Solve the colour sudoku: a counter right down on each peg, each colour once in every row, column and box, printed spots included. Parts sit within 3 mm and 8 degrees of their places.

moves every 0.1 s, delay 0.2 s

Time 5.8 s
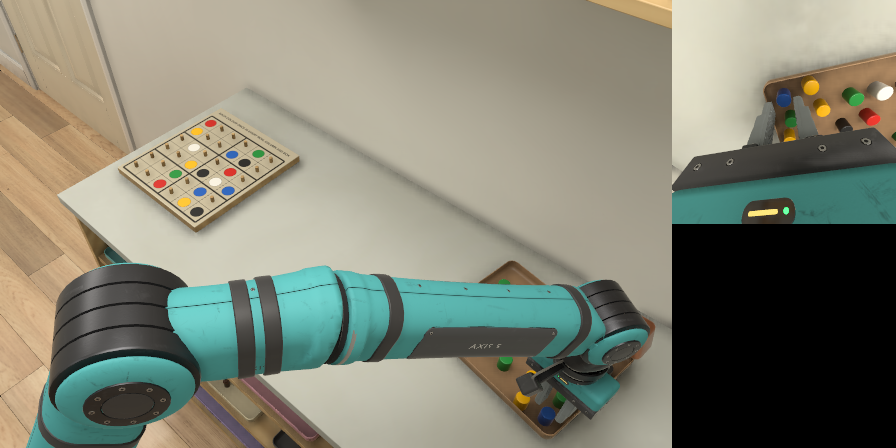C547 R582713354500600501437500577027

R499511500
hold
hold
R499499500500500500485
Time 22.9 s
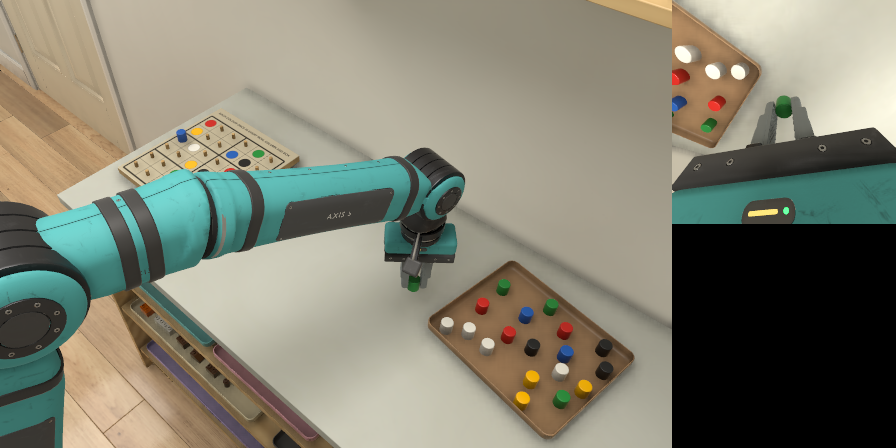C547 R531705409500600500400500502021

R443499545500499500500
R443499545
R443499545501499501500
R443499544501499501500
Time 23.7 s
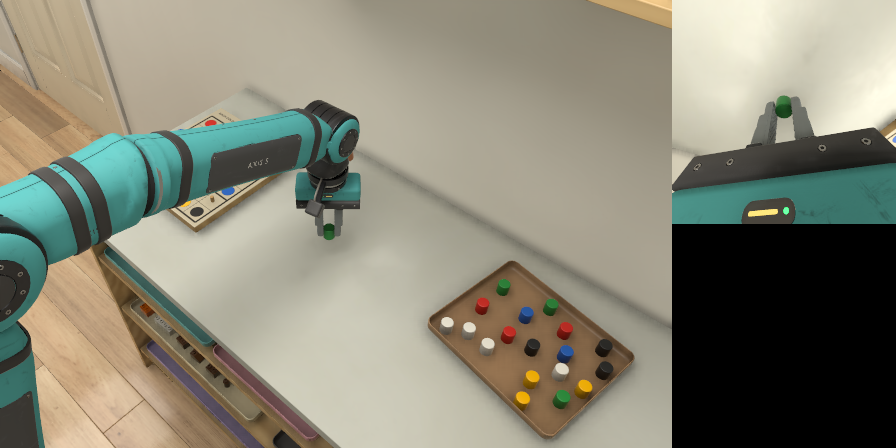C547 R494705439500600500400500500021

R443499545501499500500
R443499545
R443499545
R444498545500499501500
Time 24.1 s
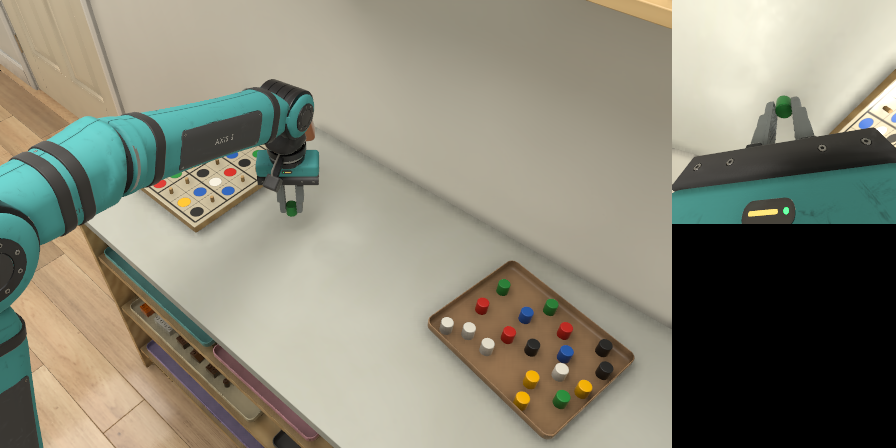C547 R478705452500600500400500499021

R444498544
R444499544500499501500
R443499544
R443498545501499500500
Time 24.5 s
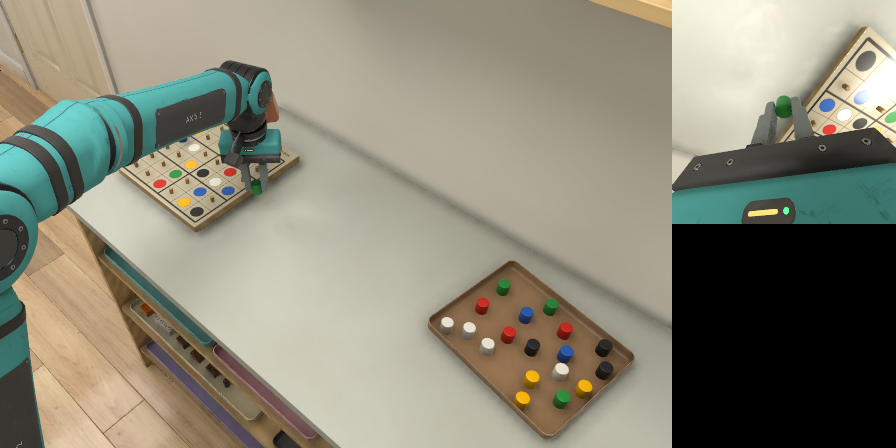C547 R457705469501600500400501498021

R443499545501498500500
R444499545
R444499544
R444498544
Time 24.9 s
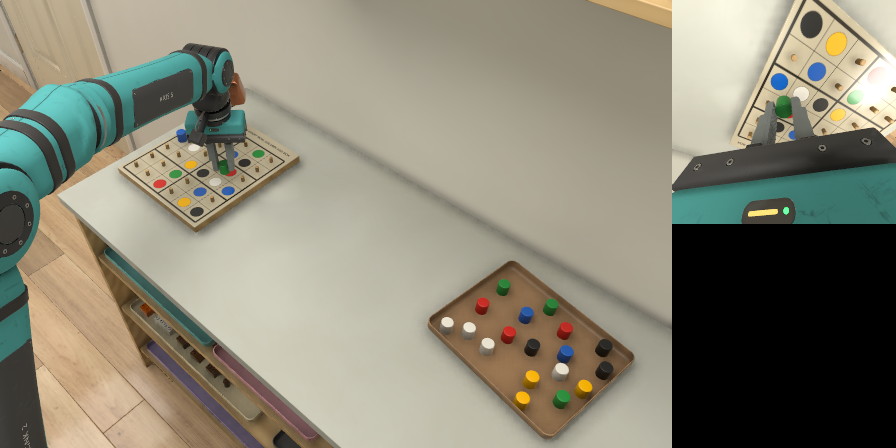C547 R440705482501600500400501497021

R444498544500499501500
R445500543
R448502541
R457506534501499500500
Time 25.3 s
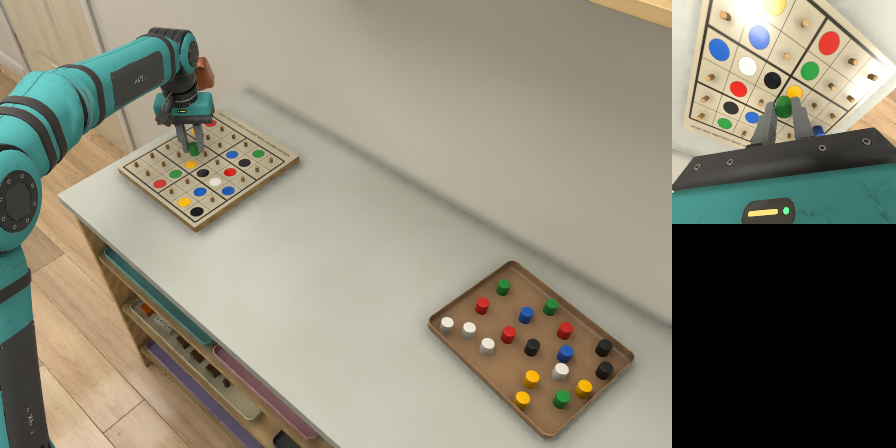C547 R420705498501600500400501495021

R467508525
R480507514
R490502507
hold
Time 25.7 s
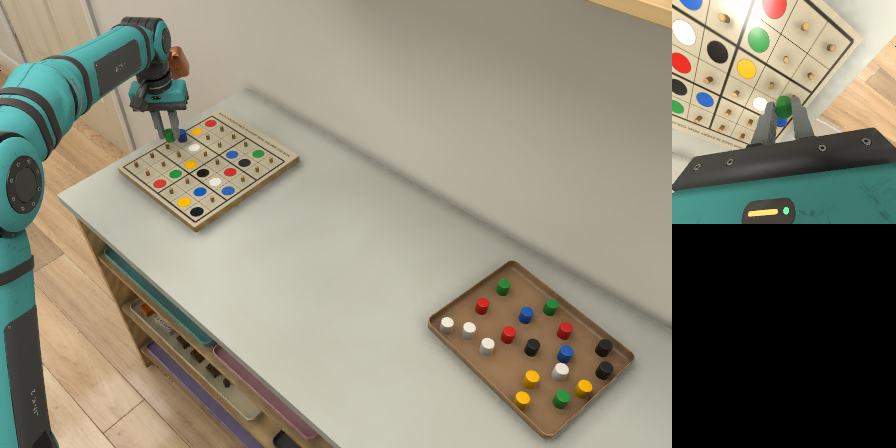C547 R406707509501600500400501495021

hold
R499499499
hold
hold
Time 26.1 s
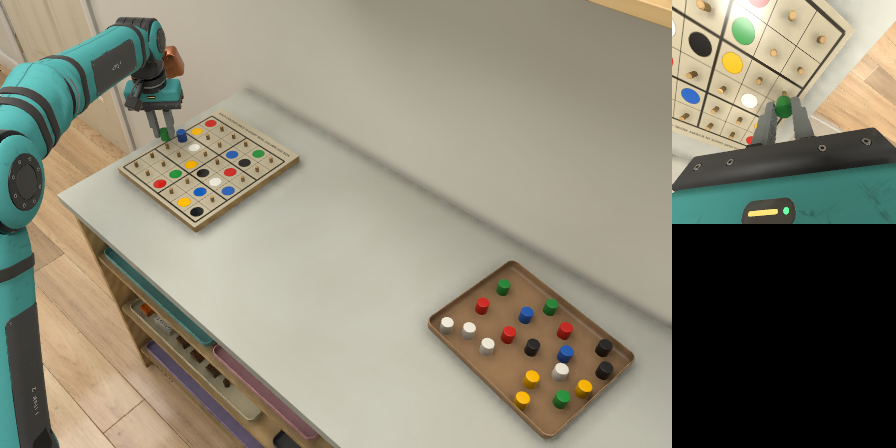C547 R402708512500600500400500494021

hold
R500498498
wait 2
R500500498
R500502497
R500504497
R500505497
R500505498
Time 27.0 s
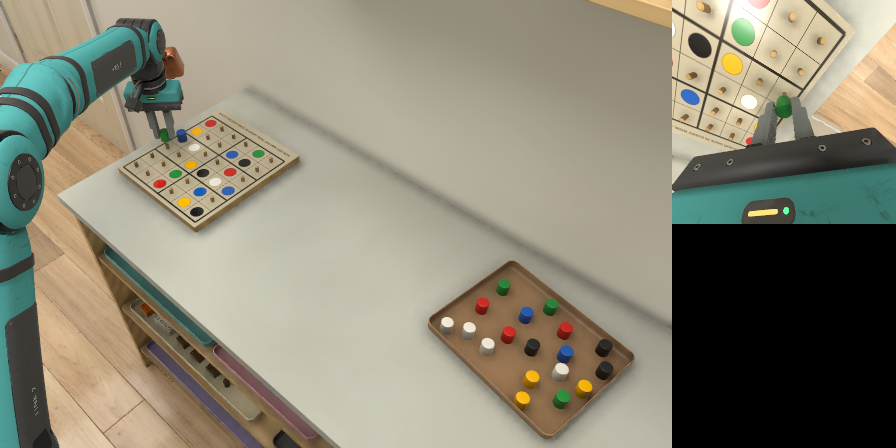C547 R402709512500600500400500494021

R500506499
R500506499
R499506499
R500506499
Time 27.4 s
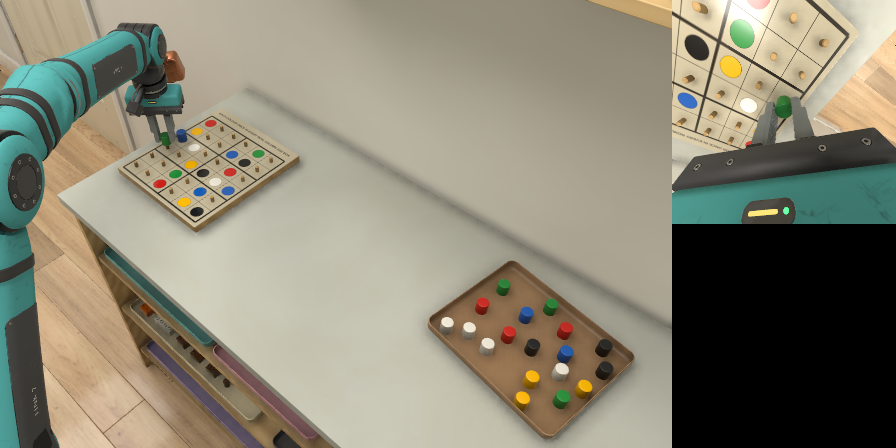C547 R402711511500600500400500494021

R500508499
R500509499
R500506498
hold
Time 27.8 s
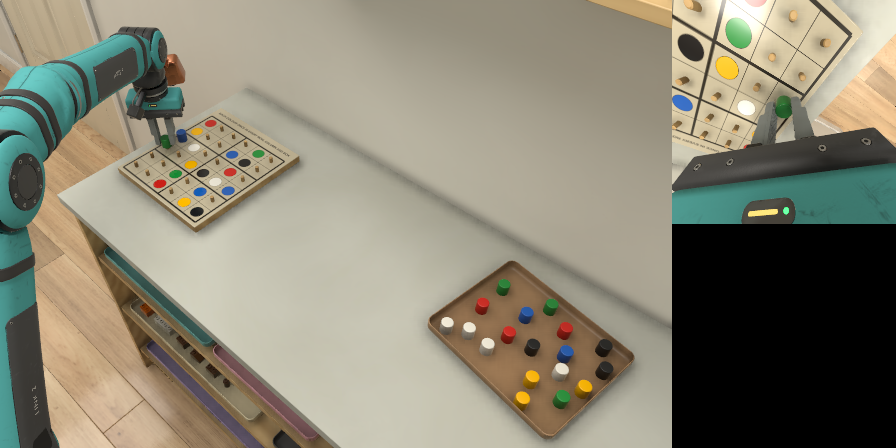C547 R402713512500600500400500494021

hold
hold
R500498499
hold
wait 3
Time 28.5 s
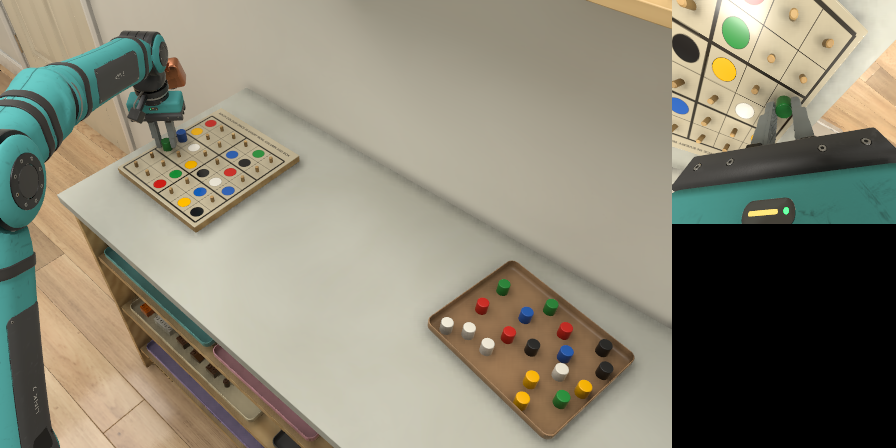C547 R402715512500600500400500494021

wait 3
R500498499500500500510
R500498499500500500509
R500496499
R501485498
R505474495
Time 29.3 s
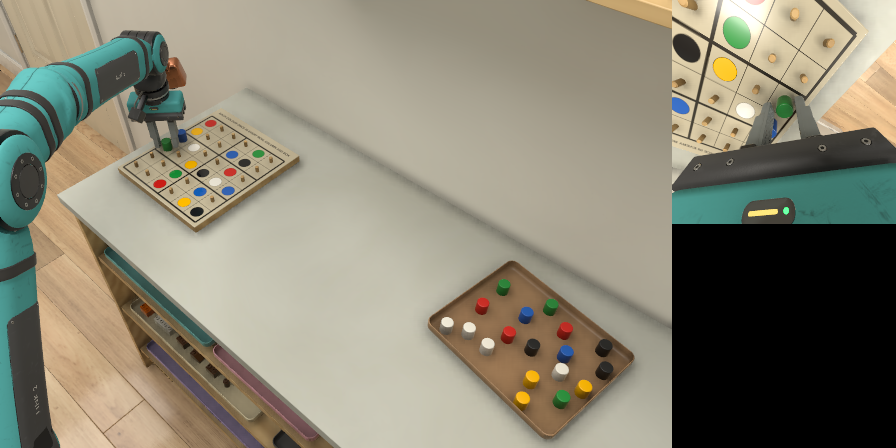C547 R402715512500600500400500494030

R520470484
R538475472
R552484462500499500500
R558491457
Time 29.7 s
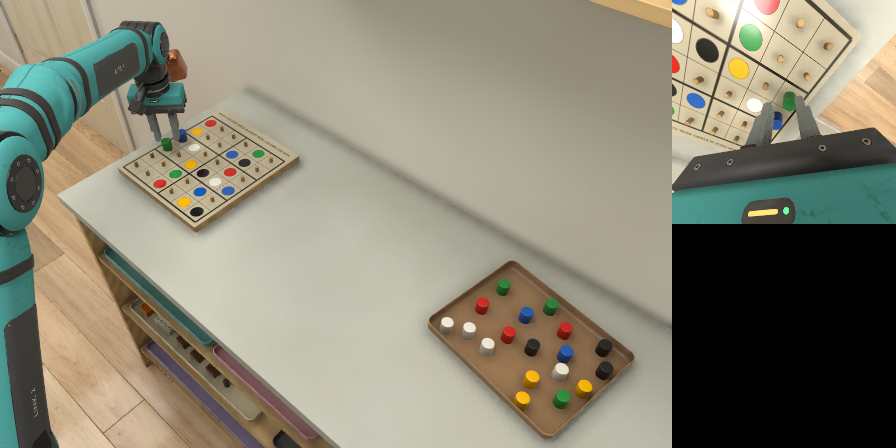C547 R406708509500600500400500494030

R559496456
R559497456500499500500
R559498456
R560498456
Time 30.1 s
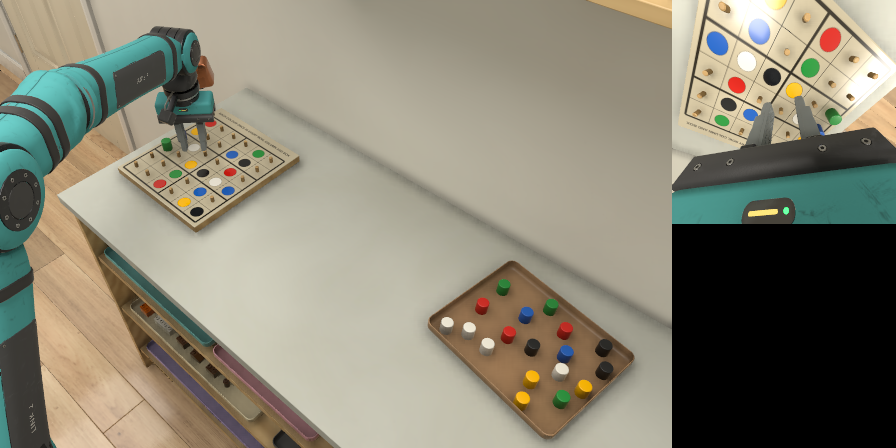C547 R425705496500600500400500493030

R560498456500499499500
R560498456
R560498455500499499500
R560499455
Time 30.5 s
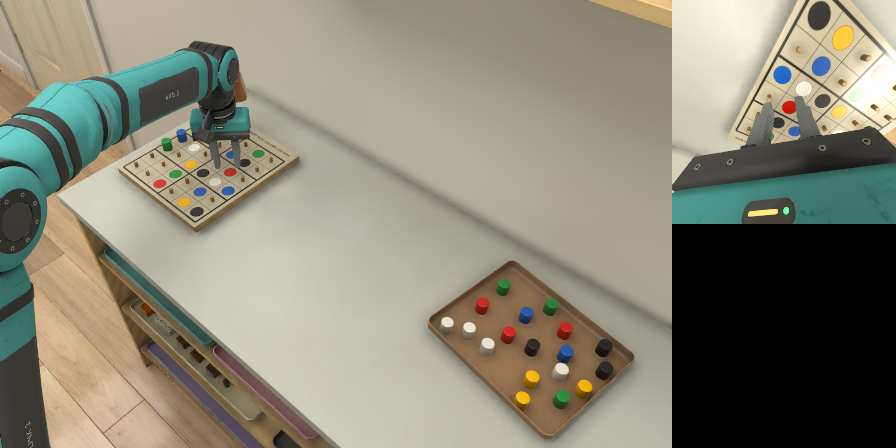C547 R442705484499600500400499492030

R560498456499499500500
R559499456
R559499456499498499500
R560498456
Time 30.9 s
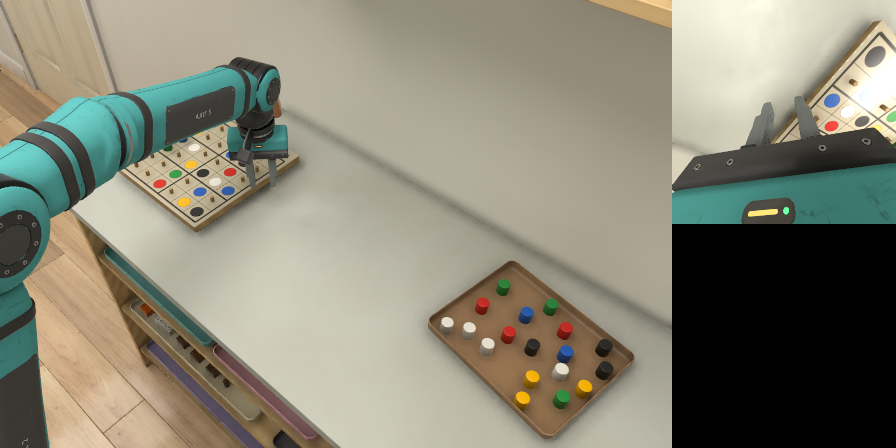C547 R462705470500600501400500491030

R560498456
R560498456500499500500
R560499456
R560499456500499500500
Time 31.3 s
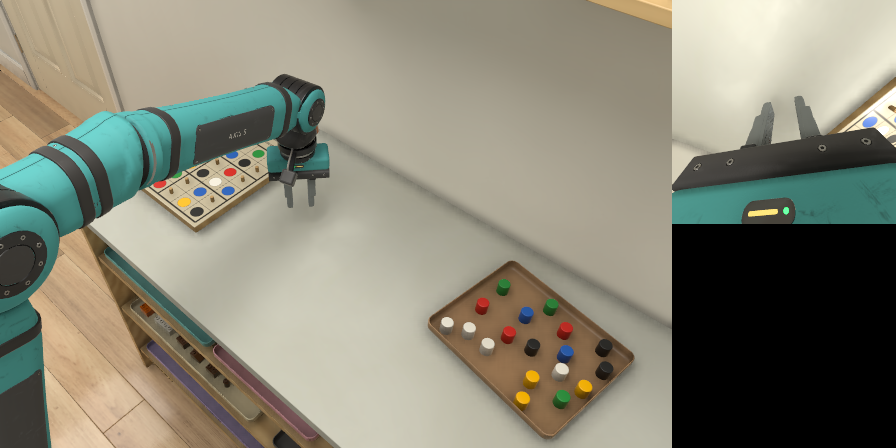C547 R482705456500600500401500490030

R560499456500499499500
R560498456
R560498455500499499500
R560498455
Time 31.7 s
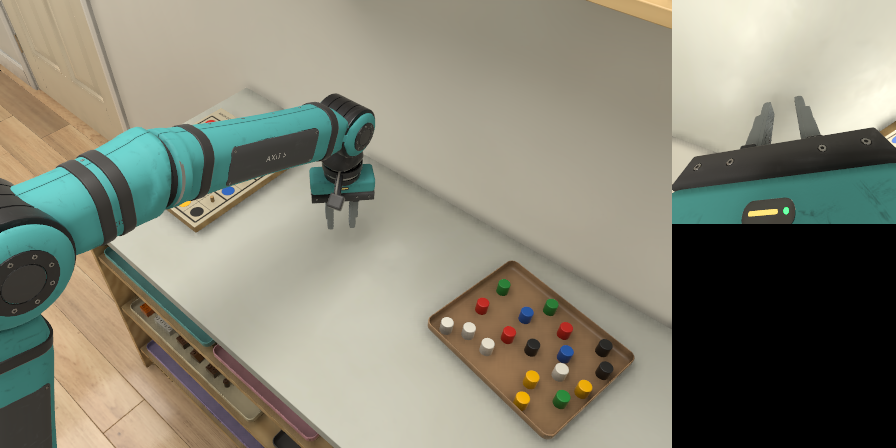C547 R504705440499600501401499489030

R560499455
R560499456499499499500
R560499456
R560499456
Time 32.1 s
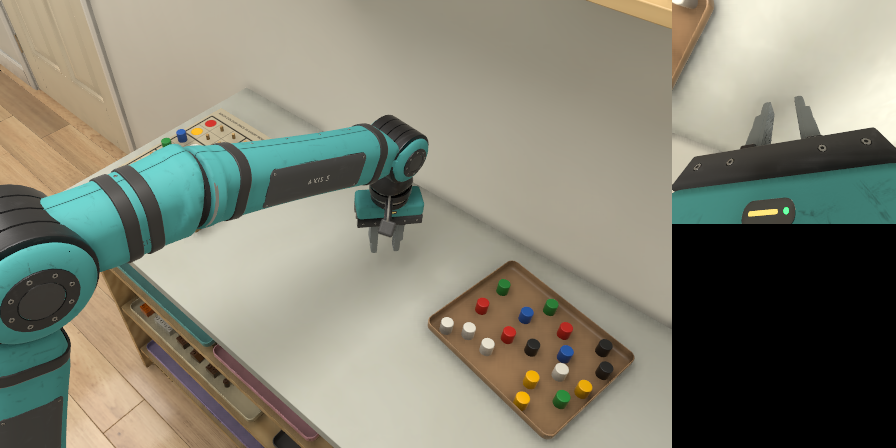C547 R524705426499600501401500488030

R560498456500499499500
R559498456500498500500
R559499456
R560499456
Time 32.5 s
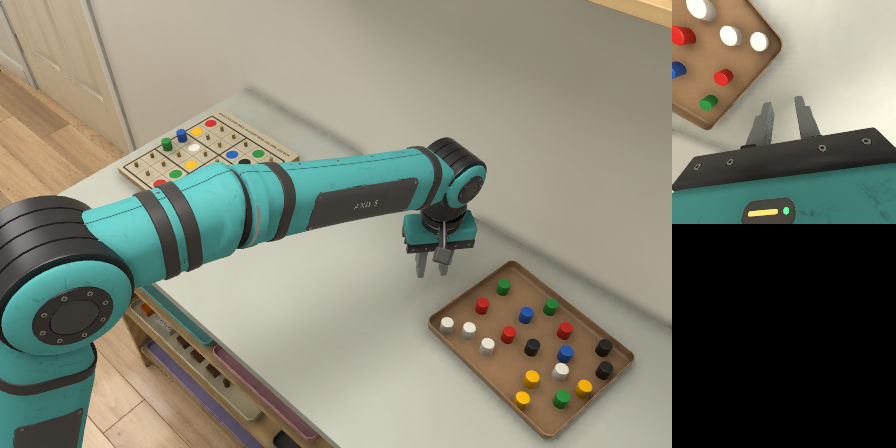C547 R544705412500600500401500487030

R560500456
R560502457500499499500
R557507458
R552511461499499499500
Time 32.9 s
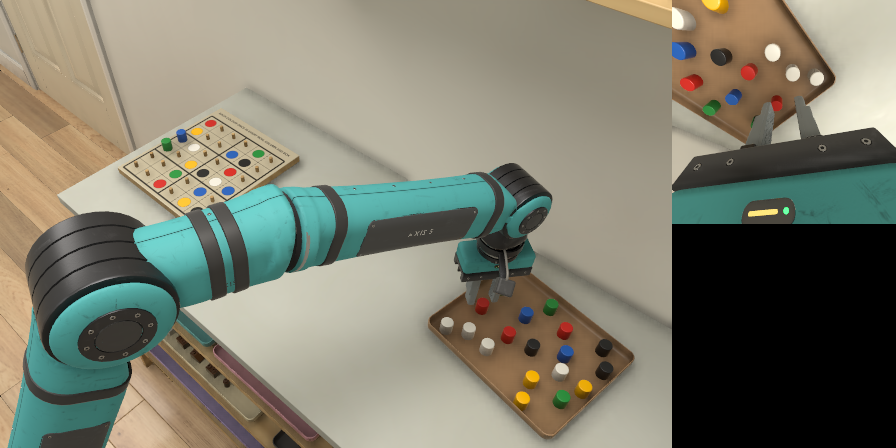C547 R564705397499600501401499485030

R541518469
R528520479
R515516489
R506508495
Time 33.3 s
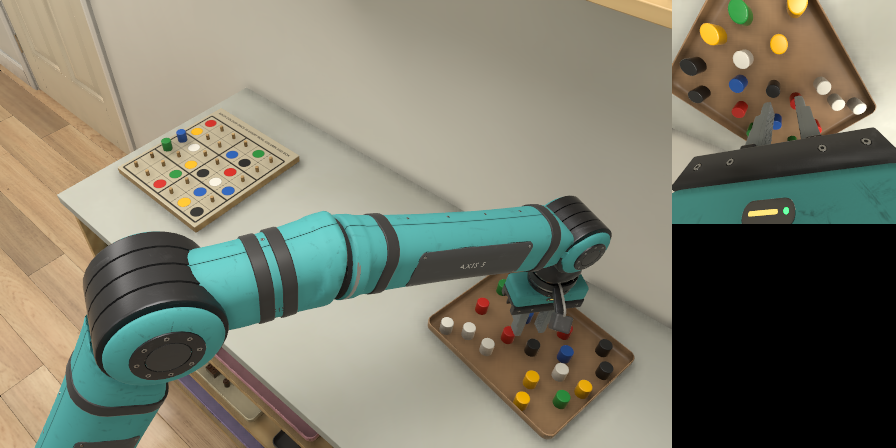C547 R579709387500600500401500484030

hold
hold
hold
hold
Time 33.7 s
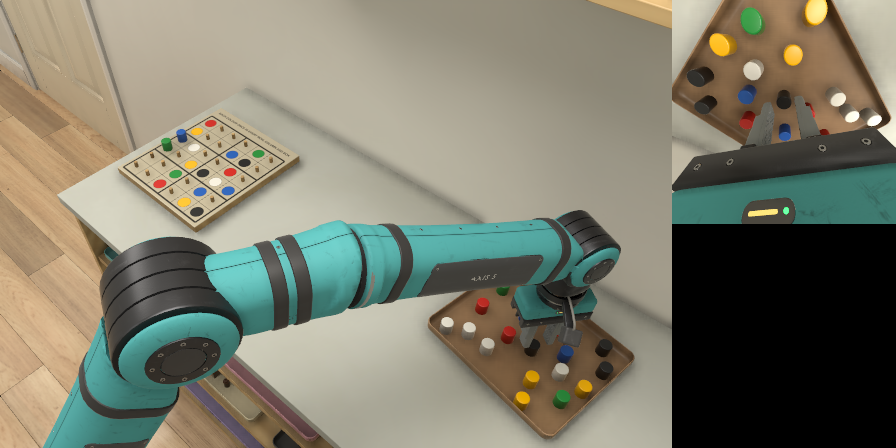C547 R583713384500600500401500484030

hold
R499499501
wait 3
R499507501
R499515501
R499518501
R498515500
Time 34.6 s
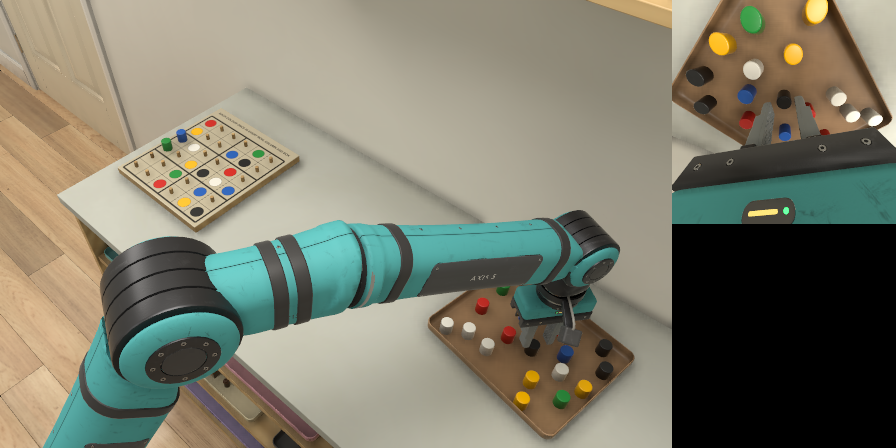C547 R583714384500600500401500484030

hold
hold
hold
R499499500500499500482
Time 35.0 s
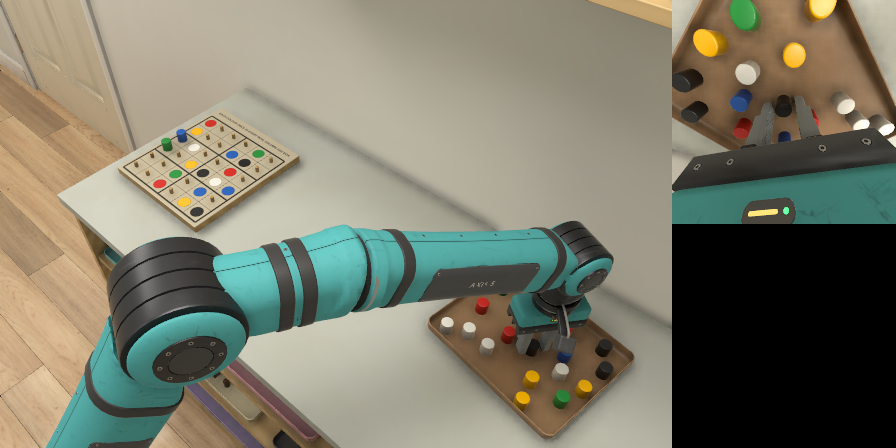C547 R583719384500600500401500484030

hold
hold
hold
hold
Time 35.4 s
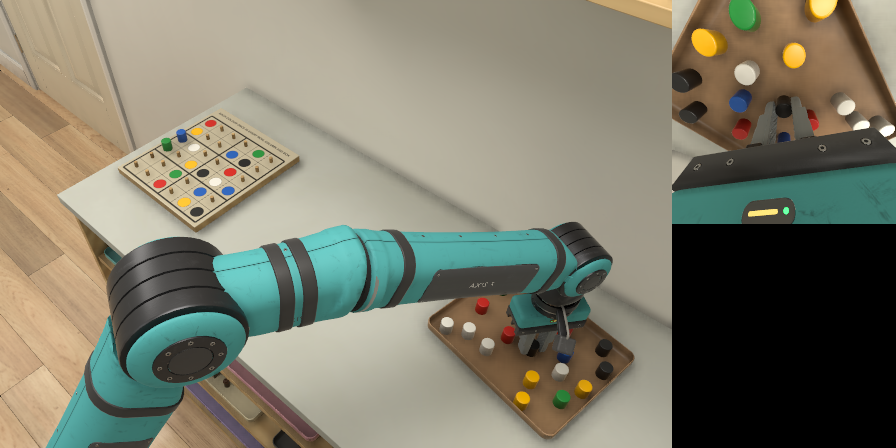C547 R583720384500600500401500484020

hold
R499485500
R496470502
R483459510
R467459520
R452471530
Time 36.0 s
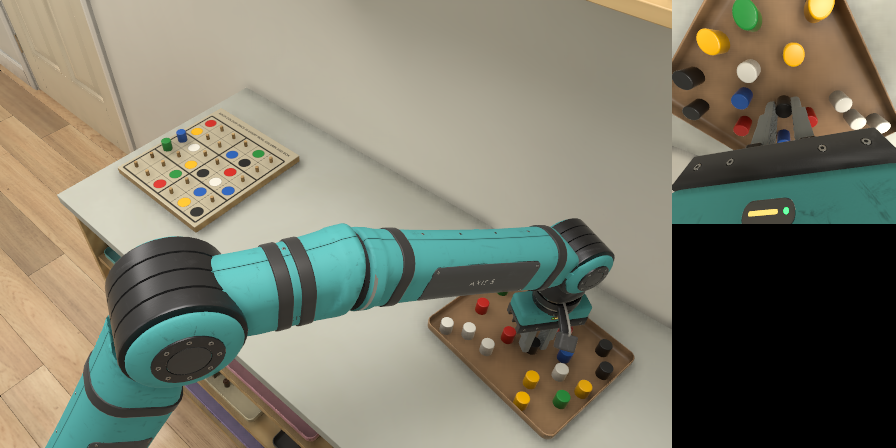C547 R583716384500600500401500483020

R443482537
R439492539
R437496540501499500500
R436498540
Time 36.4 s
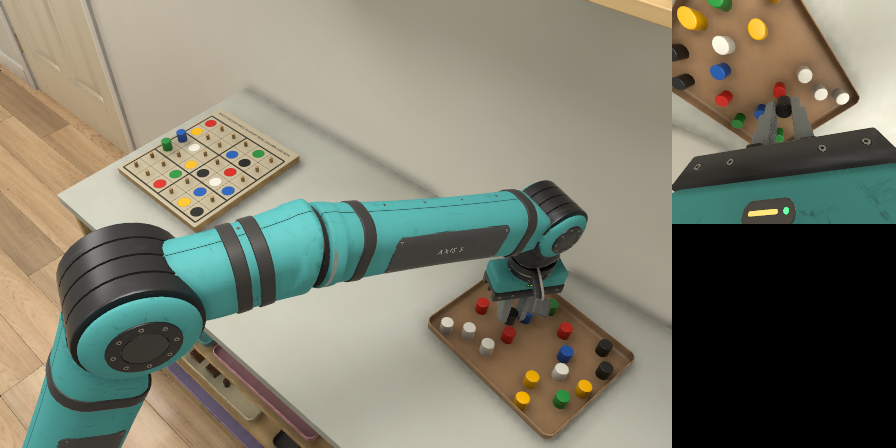C547 R570706393500600500401500483020

R436499540
R436499540
R437499540500499501500
R437498540
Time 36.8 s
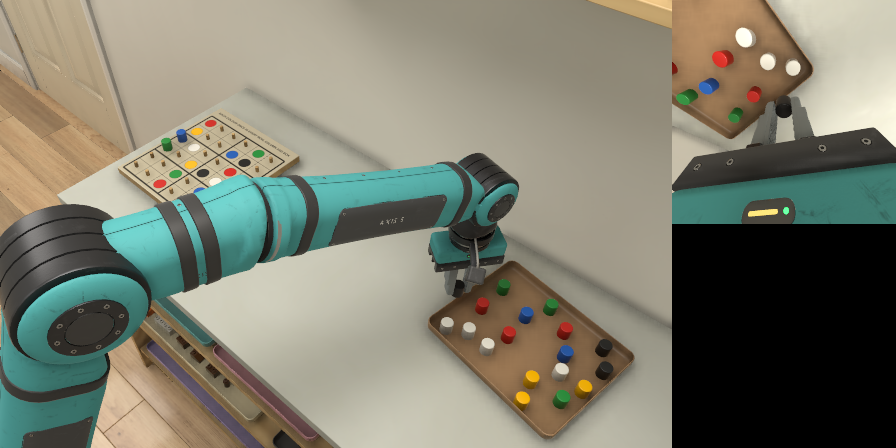C547 R549705406501600500402501483020

R437499540
R436498540
R436499539
R436498539501499500500
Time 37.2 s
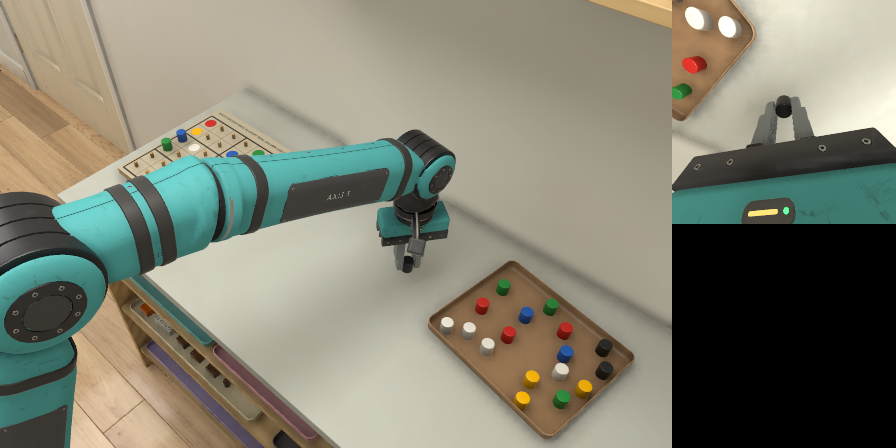C547 R531705417501600499402500482020

R437499539
R437499540
R437499540
R437498540501499501500
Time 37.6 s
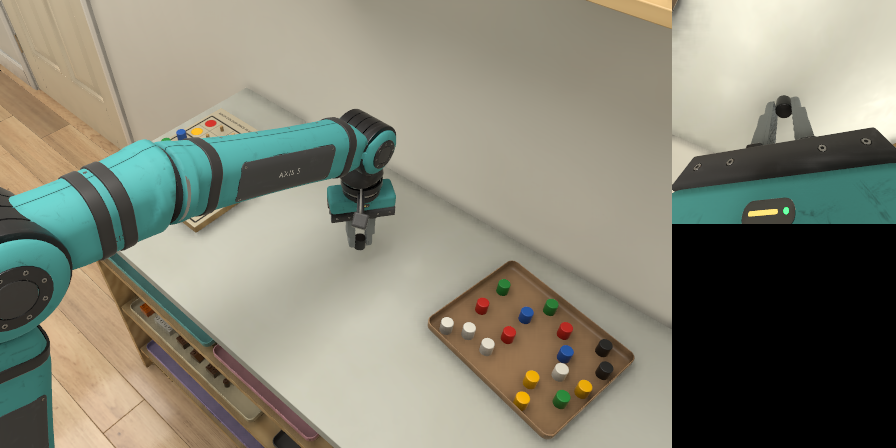C547 R508705432501600500402501481020

R437498539
R437498539
R437499539
R437499540500499501500
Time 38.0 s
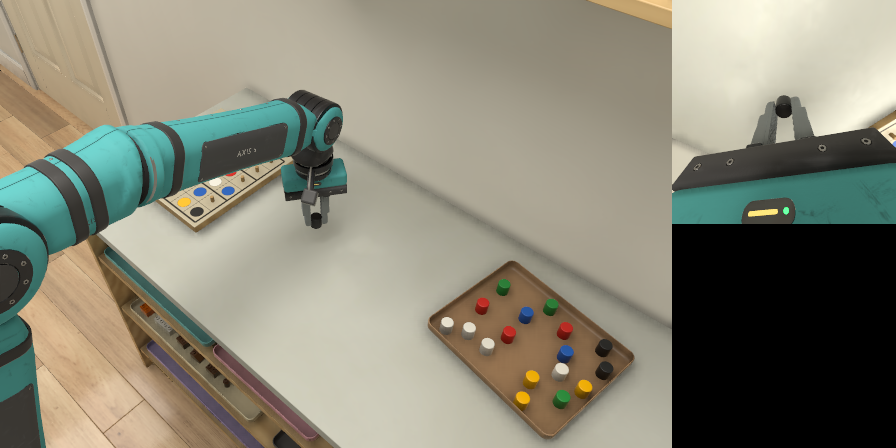C547 R487705446501600500402501480020

R437499540
R437498540
R437498540
R437498540
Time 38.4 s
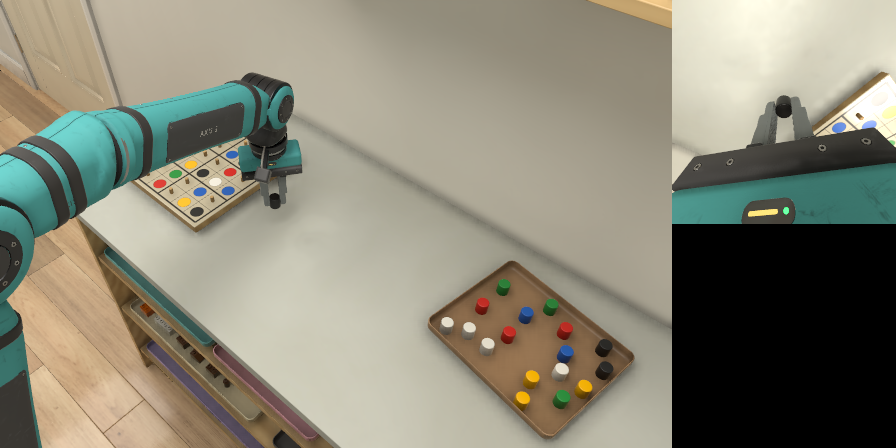C547 R466705459500600500402500479020

R437499540501499500500
R437499540
R437499540
R437498539
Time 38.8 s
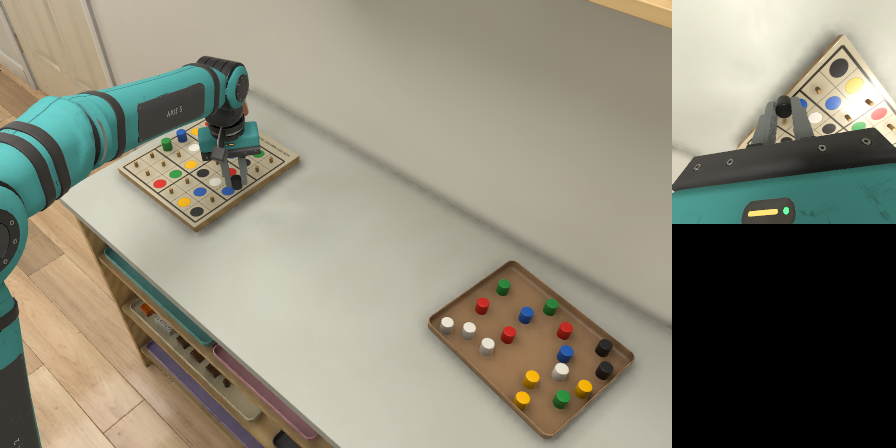C547 R446705472500600500402500479020

R437498539500499501500
R437499539
R437499540
R439500539
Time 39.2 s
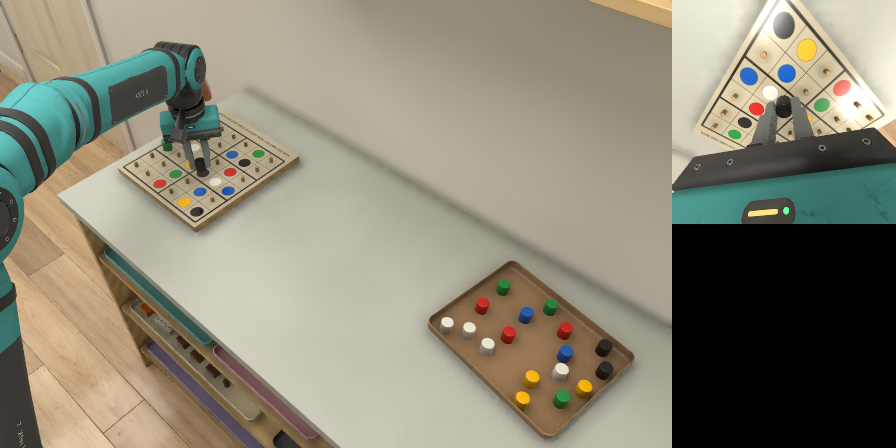C547 R428705483501600500402501478020

R442501536
R452505530501499500500
R463508522
R477507513
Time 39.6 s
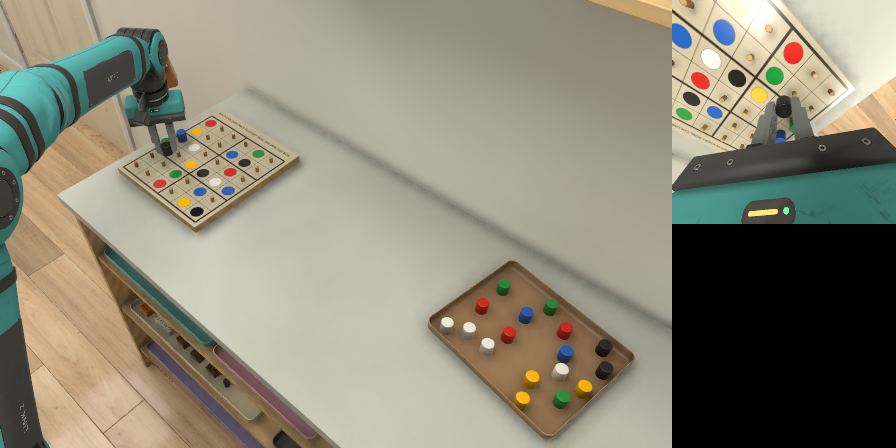C547 R405706498500600499403500478020

hold
hold
hold
hold
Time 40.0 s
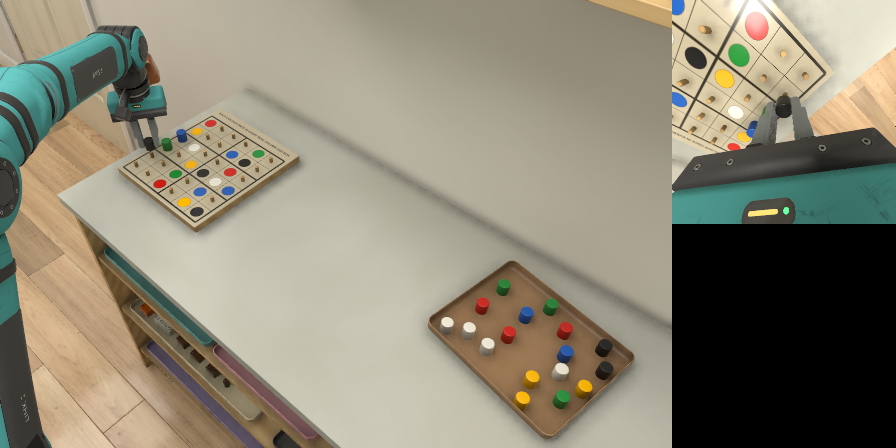C547 R395708504501600500403501477020

hold
hold
R500498498
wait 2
R500500499
R500502499
R500504498
R500505498
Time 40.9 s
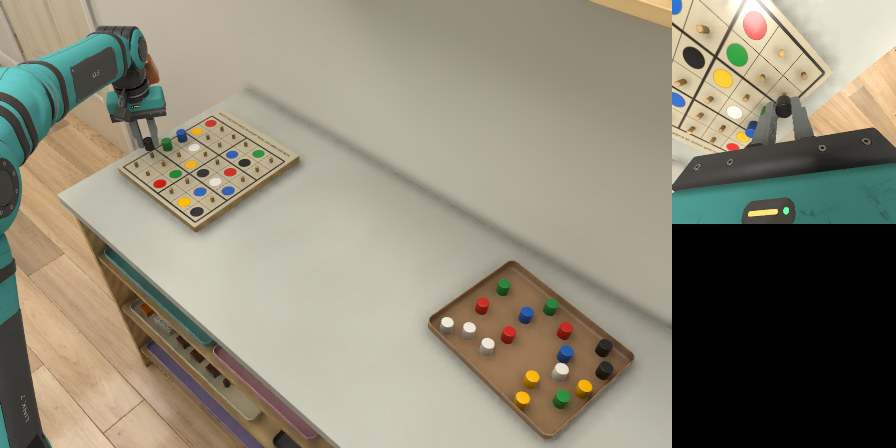C547 R395708504500600500403500477020

R500506498
R500506499
R500506499
R500506499
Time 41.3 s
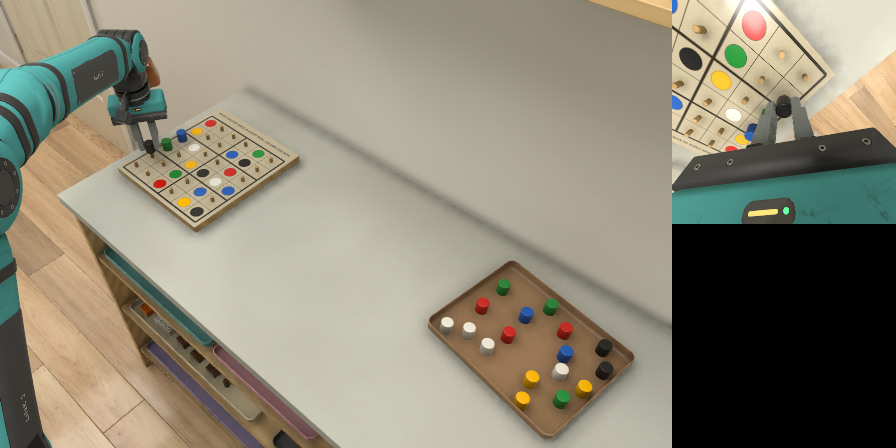C547 R395710504500600500403500477020

R500506499
R500508499
R500506499
R500505499
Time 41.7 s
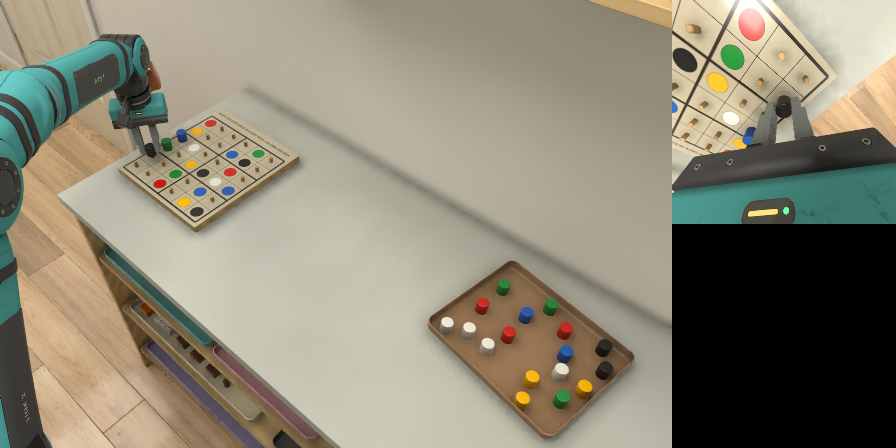C547 R395713504500600500403500477020

hold
hold
R500498499
hold
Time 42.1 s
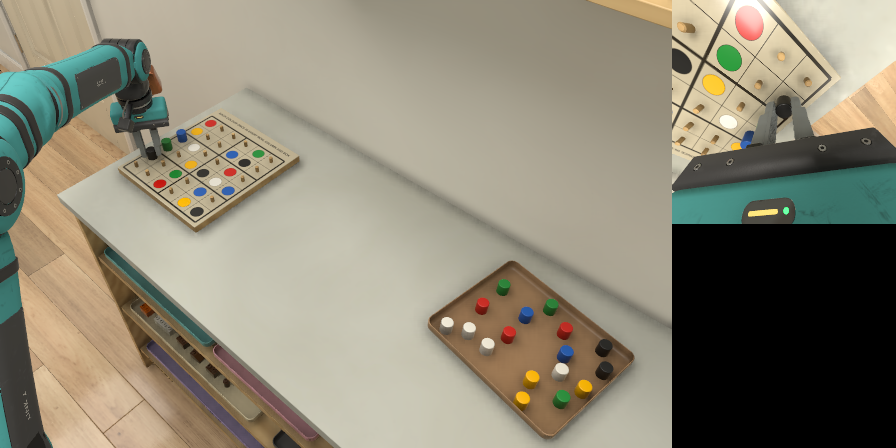C547 R395715504500600500403500477020

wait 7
R500498499500500500510
hold
hold
hold
R500492498
R501479497
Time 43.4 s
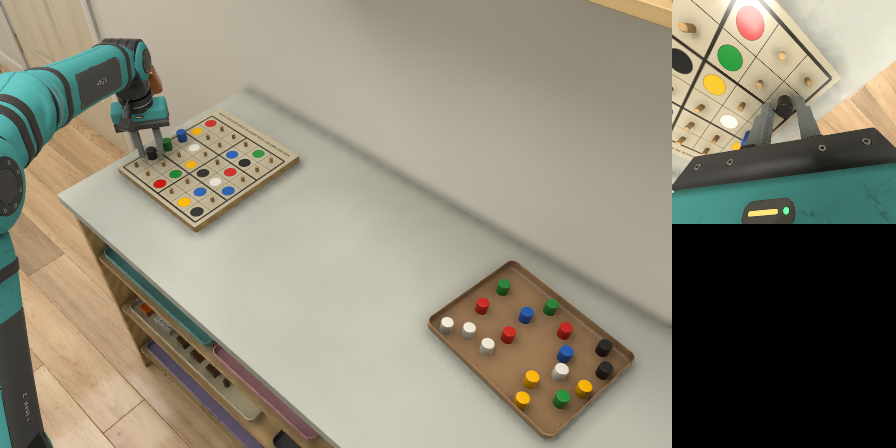C547 R395715504500600500403500477030

R512471490
R529472478
R545480467
R555488460
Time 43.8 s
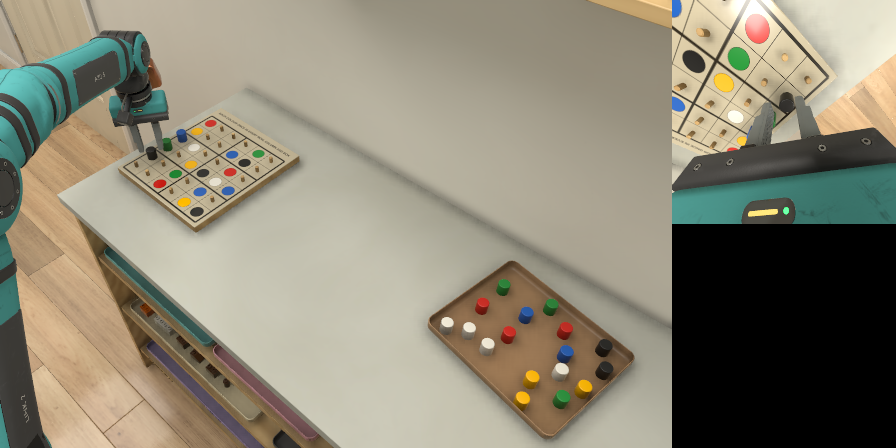C547 R397709502500600500403500477030

R558494457500499500500
R559497456
R559498456
R559498456500499499500
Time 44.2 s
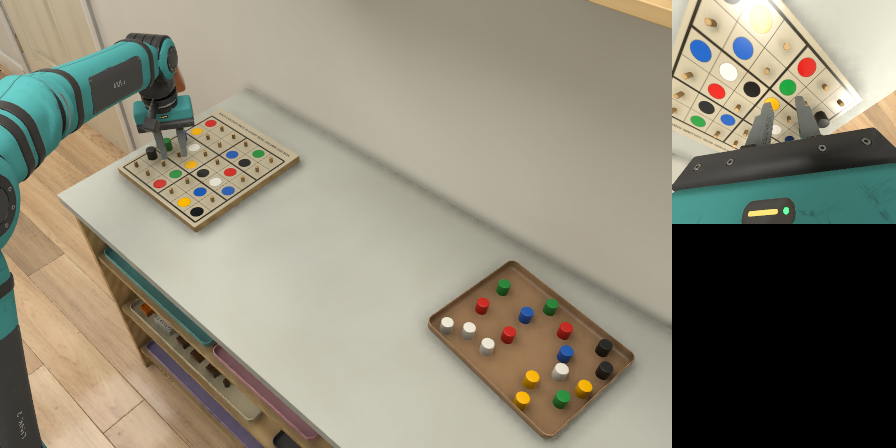C547 R415705490500600500403500476030

R559498456
R559499456
R559498456500499500500
R559499456
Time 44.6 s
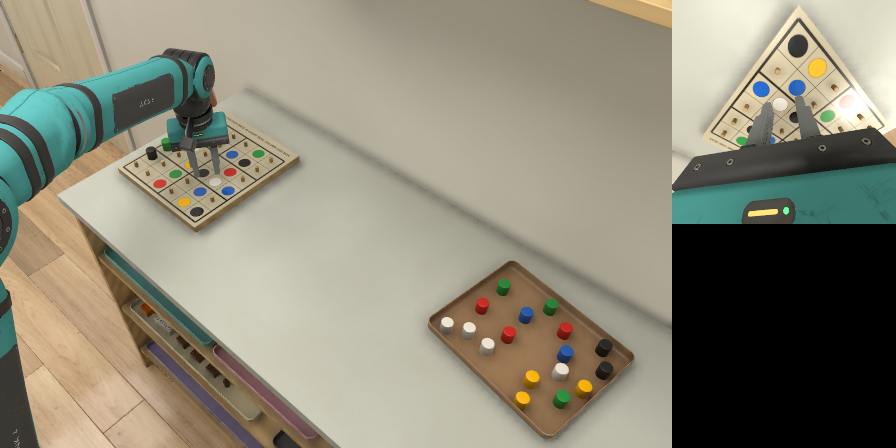C547 R435705476500600500403500475030

R559498456
R559498456500499499500
R559499457
R559499456499499499500
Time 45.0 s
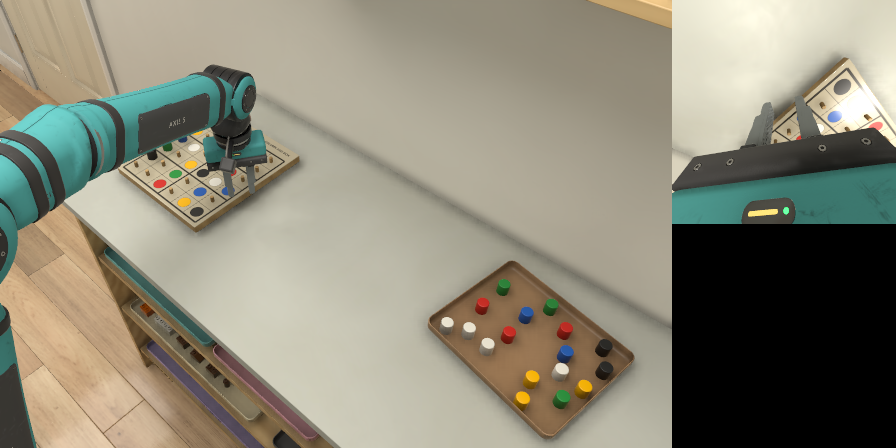C547 R454705462499600501403499474030

R560498456
R560498456499499499500
R560499456500499499500
R559499457
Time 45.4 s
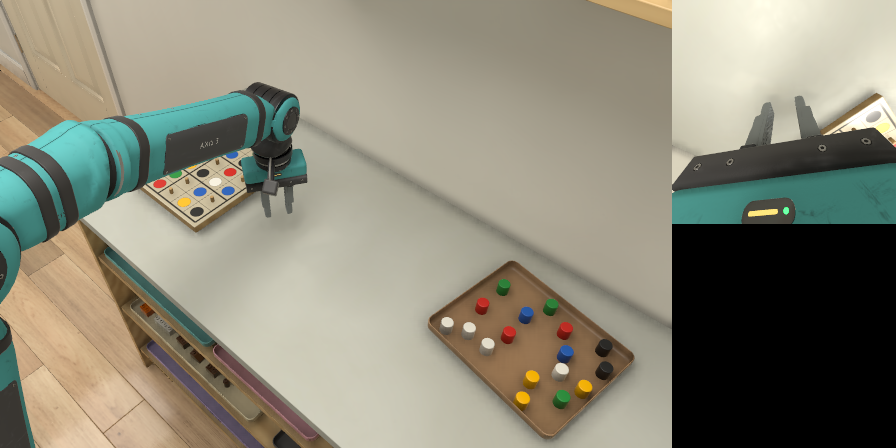C547 R474705448499600500404500473030

R559499456500499500500
R559499456
R560499456
R560499457499499499500
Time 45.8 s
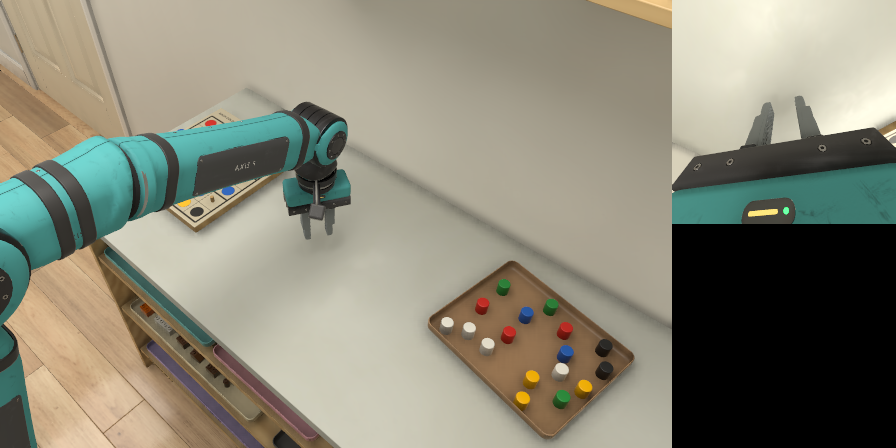C547 R493705434499600501404500472030

R560499457
R560498457500499499500
R560498456500499499500
R559498456
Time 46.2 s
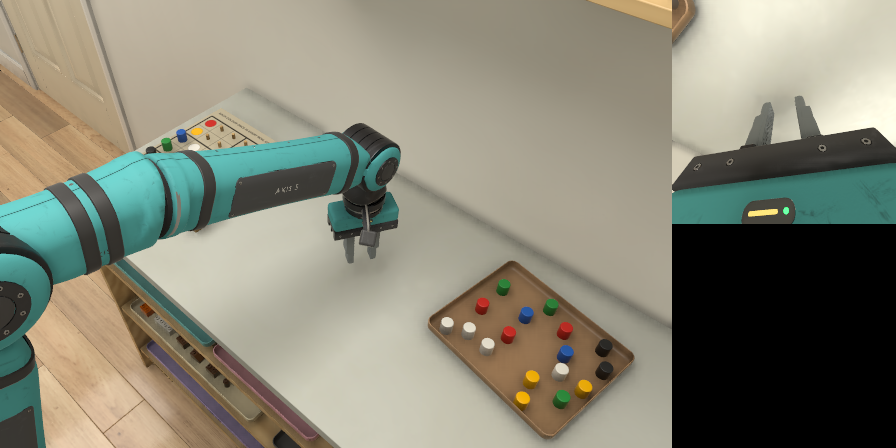C547 R513705420499600500404499472030

R559499456499499499500
R560499456
R560500456499499499500
R560501456
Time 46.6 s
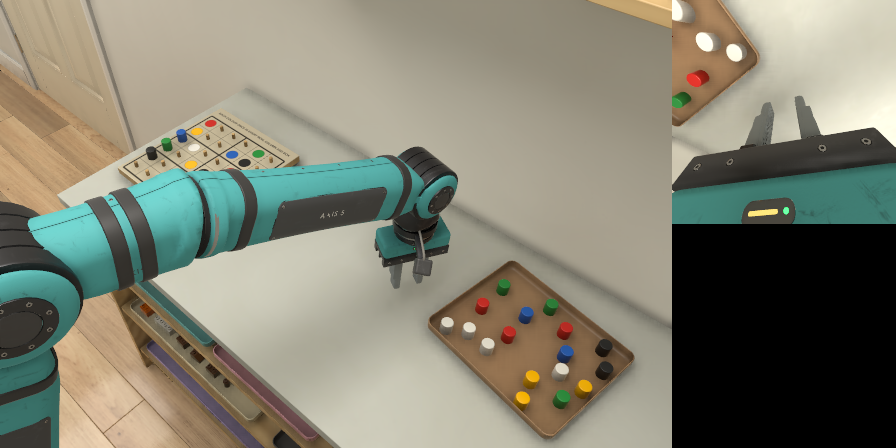C547 R530705408500600501404500471030

R558504458500499500500
R555508460
R547515466500499499500
R535520474
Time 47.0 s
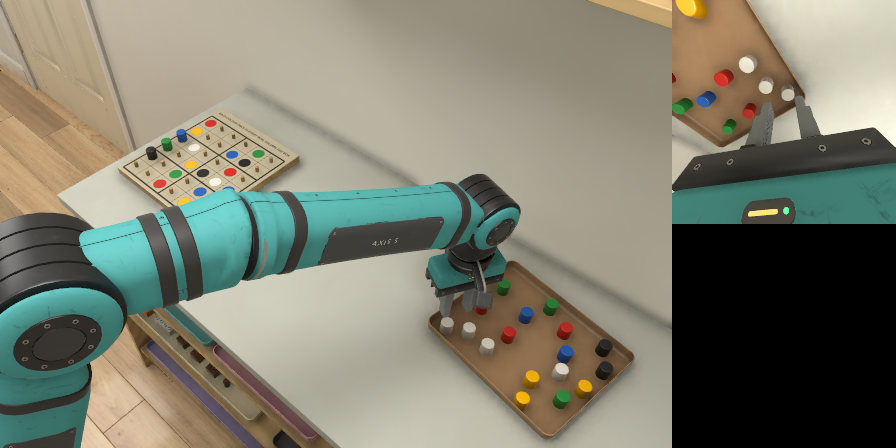C547 R552706392499600500405500470030

R521519484
R510512492
R503505497
hold
